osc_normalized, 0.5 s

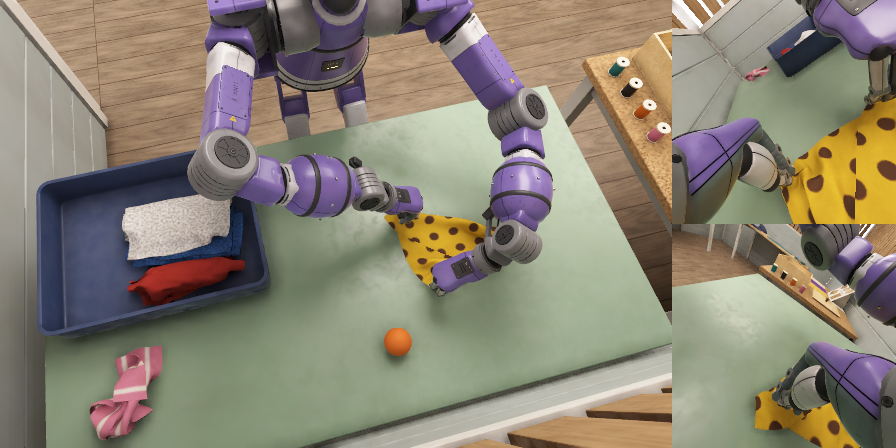R 390 78 44, 0 0 -100, 5 100 0, 0, tips 13 48 124, 23 49 125, 3 48 125, -12 47 122. L 577 119 44, 1 0 -100, -10 100 0, 0, tips 14 -44 124, 23 -52 126, 3 -48 126, -12 -47 121. Base. Camera 766 -184 1040, -36 10 -93, 25 97 1

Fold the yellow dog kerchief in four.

[0.001, -0.001, 0.013, 0.000, 0.000, 0.000, 1.00, -0.016, -0.092, 0.035, 0.016, 0.063, 0.027, -0.003, 0.040, 0.014, 0.000, 0.023, 0.000, 0.001, 0.002, 0.014, 0.000, 0.000, 0.000, 1.00, 0.000, 0.000, 0.000, 0.000, 0.000, 0.000, 0.000, 0.000, 0.000, 0.000, 0.000, 0.000, 0.000, 0.000, 0.000]
